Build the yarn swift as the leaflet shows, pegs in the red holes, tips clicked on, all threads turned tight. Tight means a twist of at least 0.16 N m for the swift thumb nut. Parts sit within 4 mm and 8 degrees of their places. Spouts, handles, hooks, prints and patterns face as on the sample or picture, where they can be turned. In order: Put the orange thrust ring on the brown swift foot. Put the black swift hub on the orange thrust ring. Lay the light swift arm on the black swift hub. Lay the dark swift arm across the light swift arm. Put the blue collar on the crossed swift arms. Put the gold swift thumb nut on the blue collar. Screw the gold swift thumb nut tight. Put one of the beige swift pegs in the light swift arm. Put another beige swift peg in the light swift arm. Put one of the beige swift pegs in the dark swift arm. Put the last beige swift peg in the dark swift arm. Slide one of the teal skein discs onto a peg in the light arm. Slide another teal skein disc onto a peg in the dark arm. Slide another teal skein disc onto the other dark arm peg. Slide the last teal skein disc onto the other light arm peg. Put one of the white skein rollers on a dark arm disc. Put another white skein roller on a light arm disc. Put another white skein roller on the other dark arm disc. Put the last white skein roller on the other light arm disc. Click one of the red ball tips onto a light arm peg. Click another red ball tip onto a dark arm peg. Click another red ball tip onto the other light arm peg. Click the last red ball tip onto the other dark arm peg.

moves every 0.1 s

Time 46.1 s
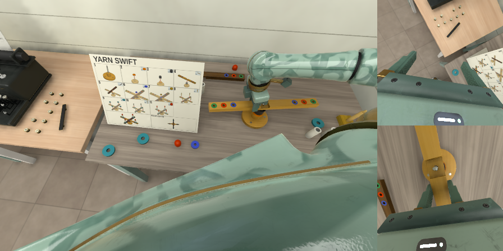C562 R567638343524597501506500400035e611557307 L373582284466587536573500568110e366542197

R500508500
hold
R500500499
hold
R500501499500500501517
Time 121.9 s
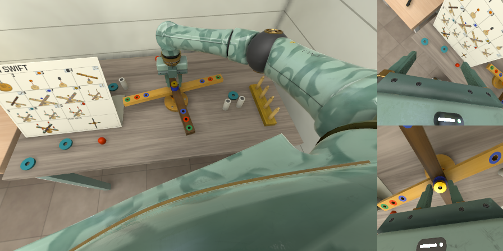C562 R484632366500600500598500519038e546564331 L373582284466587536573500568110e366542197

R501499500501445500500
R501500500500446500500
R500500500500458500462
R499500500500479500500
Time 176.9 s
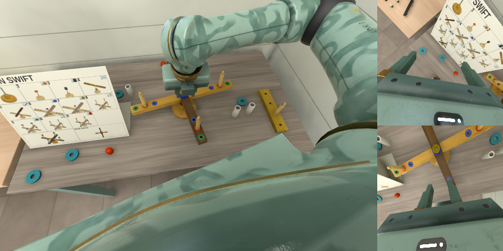C562 R496600328497597526599500512035e569547333 L373582285466587536573500568110e367542196

B520511497
B515508498
B509504499
hold
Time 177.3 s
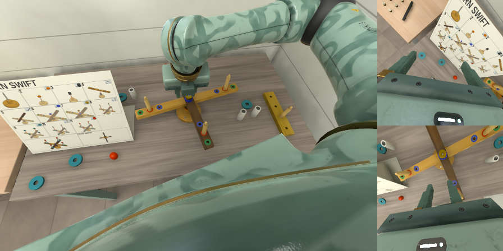C562 R497600328497597525599500512035e568547334 L373582284466587536573500568110e366542197

hold
hold
hold
hold
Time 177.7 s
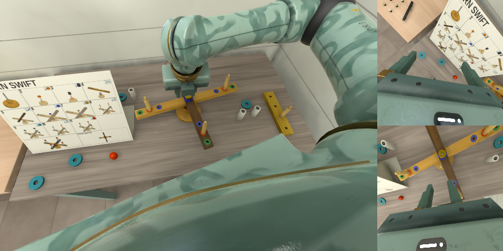C562 R496600328497597526599500512035e568547334 L373582285466587536573500568110e366542197

hold
hold
R513502501500503500500
R527506503500506500500
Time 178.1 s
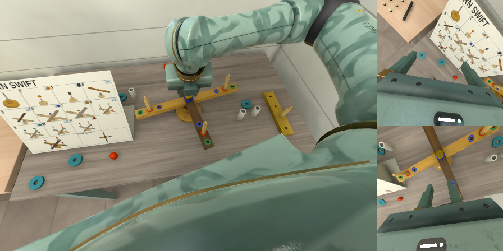C562 R500600329498597526600500509035e570547334 L373582285466587536573500568110e366542197

R540509505500508500500
R548511506500510500500
R553512506500511500500
R553512506500512500500
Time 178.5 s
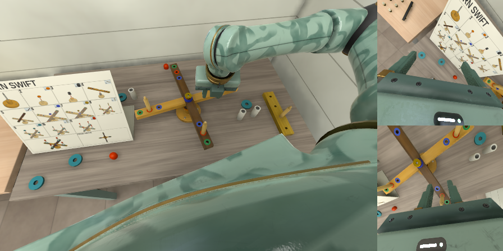C562 R518605331500597526600500496035e589549327 L373582284466587536573500568110e366542197

R553512506500512500500
R553513507500511499500
R554513507500511499500
R554512507500512500500
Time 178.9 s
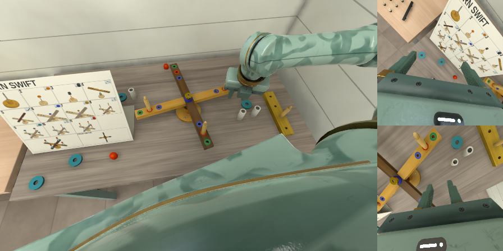C562 R544611334506597525597500477035e609547312 L373582285466587536573500568110e366542197

R554512506500512500500
R553512506500511499500
R553512507500511499500
R553512507500512500500
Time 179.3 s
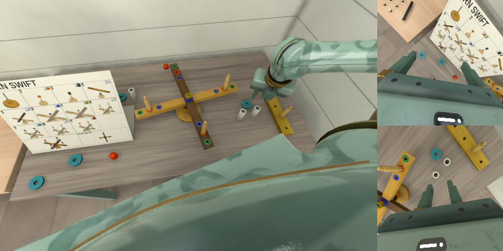C562 R567617337510597523592500461035e622541296 L373582285466587536573500568110e366542197

R554512506500512500500
R553513506500511500500
R552514506501512500500
R552515506500512500500
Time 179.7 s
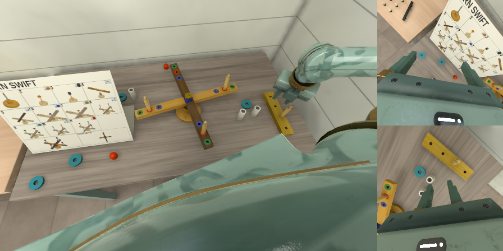C562 R590623340514597522584501445035e628535285 L373582285466587536573500568110e366542197

R550517506500511499500
R546520506500510499500e503500493
R532522504500508500500
R518521502501505500500
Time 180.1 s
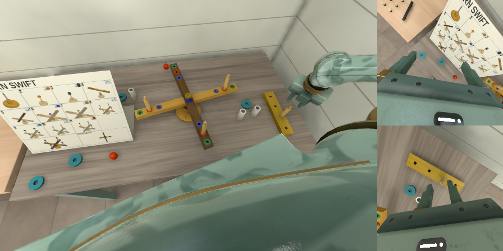C562 R606632342516597519575500434035e628534282 L373582285466587536573500568110e366542197

R507513500
R502504499500501500500
hold
R499499500
hold
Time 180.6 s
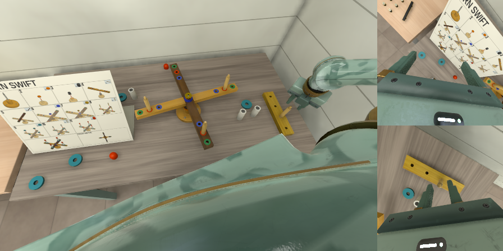C562 R608634342517597519574500433035e628535283 L373582285466587536573500568110e366542197

hold
hold
R499500500
hold
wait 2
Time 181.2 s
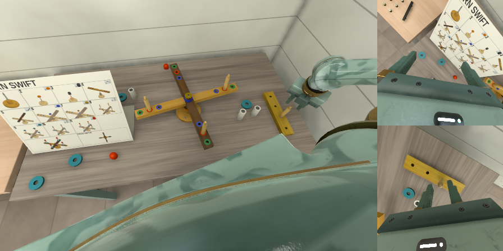C562 R607634342517597519575500433035e628535283 L373582284466587536573500568110e366542197

R499507499
R498516499
R499523499500500499500
R500525499
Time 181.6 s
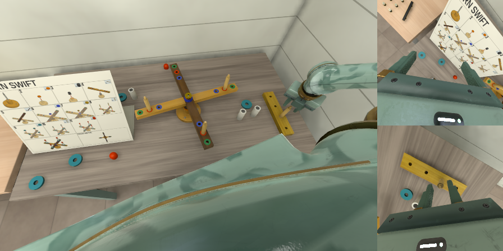C562 R607640342517597519575500433035e627538287 L373582285466587536573500568110e366542197

R500522500
R500516500
R500509500
hold
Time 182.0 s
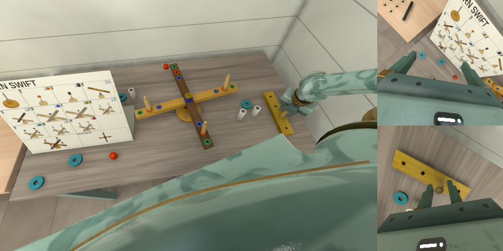C562 R607647342518597519574500433035e625541291 L373582284466587536573500568110e366542197

hold
R500499499500500500465
hold
hold
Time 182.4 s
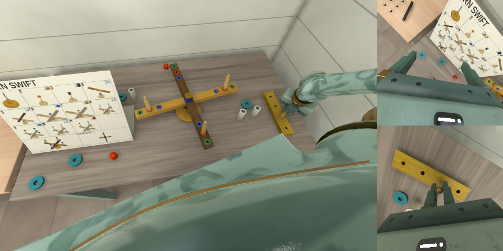C562 R607647342518597519574500433015e625541290 L373582284466587536573500568110e366542197

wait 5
R501500500
hold
hold
R500487500
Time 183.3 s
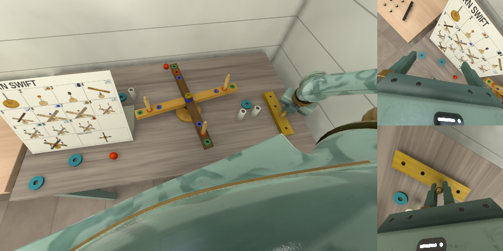C562 R607647342518597519574500433015e625541290 L373582285466587536573500568110e366542197

R499474502500499500500
R489469512500496500500
R478472525500493500500
R471478535500491500500
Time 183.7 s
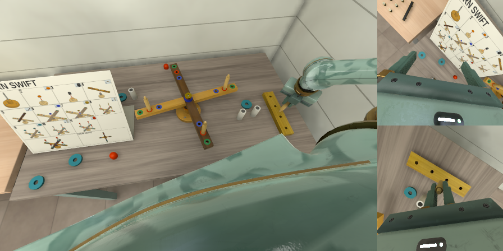C562 R602636347516597520578500438015e626539289 L373582285466587536573500568110e366542198

R468484540500491500500
R466488542500491500500
R465490541500491500500
R464491541501490500500
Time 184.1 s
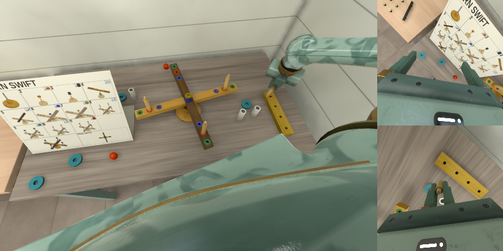C562 R588630365513597522586500449015e619545301 L373582284466587536573500568110e366542197

R464492540501490500500e475509531
R463492538501491500500
R460491536501491500500
R456492531500491500500
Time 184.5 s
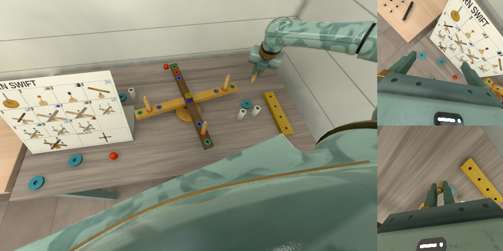C562 R572627381510597524592500461015e607549314 L373582284466587536573500568110e366542197

R454491528500491500500
R452491522501491500500
R450492517501490500500
R448492512501490500500
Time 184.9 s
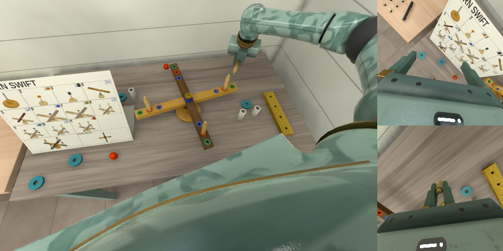C562 R551623392507597525597500475015e592552324 L373582284466587536573500568110e366542197

R447492507500491500500
R446491501500491501500e468498514
R446491497500491501500e469497512
R447493493501491500500e469499510
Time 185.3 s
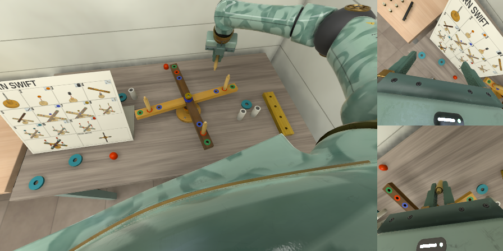C562 R528620393503597526599500489015e578552331 L373582285466587536573500568110e366542197

R447494491500491500500
R446493490500490500500
R447494489500490501500
R448495490501491501500
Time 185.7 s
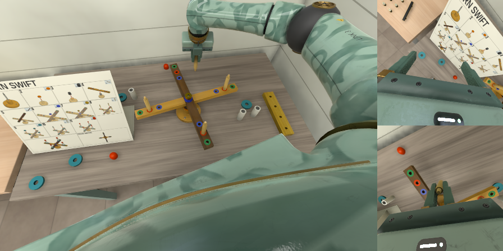C562 R504618389499597526600500503015e563552334 L373582285466587536573500568110e366542197

R452497490500492500500
R460501492500493500500
R471505494500495500500
R485504497500497501500
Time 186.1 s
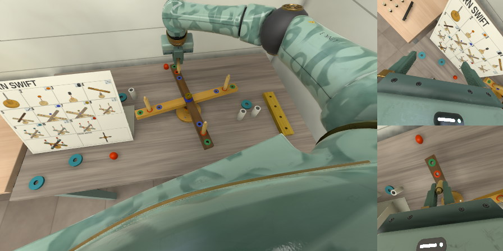C562 R487618386497597525599500513015e550554334 L373582285466587536573500568110e366542197

hold
hold
hold
R500501508
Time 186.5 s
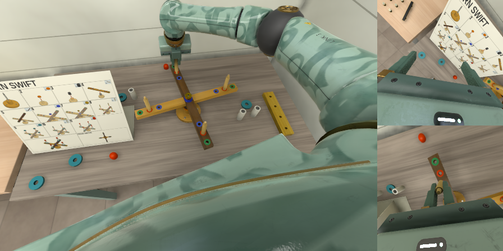C562 R486618386496597525599501514015e549554334 L373582285466587536573500568110e366542197

R499503516501500499500
R498505515
R499507510
R500509505
